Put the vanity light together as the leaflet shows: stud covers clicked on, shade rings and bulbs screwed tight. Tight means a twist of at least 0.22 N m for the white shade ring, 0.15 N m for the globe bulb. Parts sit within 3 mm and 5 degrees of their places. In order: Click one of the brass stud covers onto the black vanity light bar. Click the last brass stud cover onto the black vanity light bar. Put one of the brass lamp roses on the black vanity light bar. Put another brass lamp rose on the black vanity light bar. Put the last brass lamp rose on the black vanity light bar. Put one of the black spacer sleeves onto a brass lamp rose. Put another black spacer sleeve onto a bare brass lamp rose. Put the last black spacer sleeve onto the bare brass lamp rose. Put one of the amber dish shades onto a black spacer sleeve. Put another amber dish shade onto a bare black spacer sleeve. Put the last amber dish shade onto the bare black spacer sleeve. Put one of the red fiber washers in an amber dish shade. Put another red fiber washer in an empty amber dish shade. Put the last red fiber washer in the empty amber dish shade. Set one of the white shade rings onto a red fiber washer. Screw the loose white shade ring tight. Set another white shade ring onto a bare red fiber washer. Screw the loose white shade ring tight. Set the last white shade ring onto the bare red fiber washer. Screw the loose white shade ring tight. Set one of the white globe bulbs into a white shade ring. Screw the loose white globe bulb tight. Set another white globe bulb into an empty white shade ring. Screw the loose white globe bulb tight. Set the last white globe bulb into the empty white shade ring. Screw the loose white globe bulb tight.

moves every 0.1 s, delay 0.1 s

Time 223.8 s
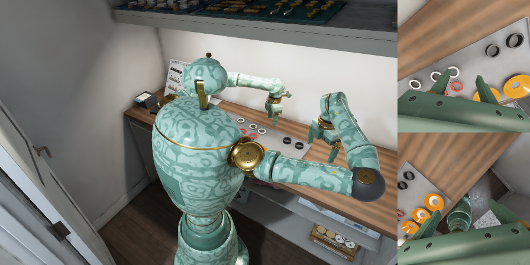C539 R600677420498600498529499404110e594638351 L583711517499600499512500401058e512647534

L505499501
hold
hold
hold
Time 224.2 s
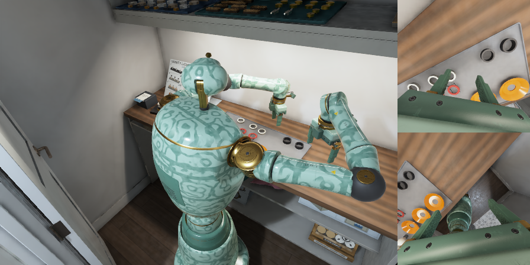C539 R599677420498600498529499404110e594638351 L586710516500600500511500401058e515648531

B500497500
B501488498
B501476496
B501465495
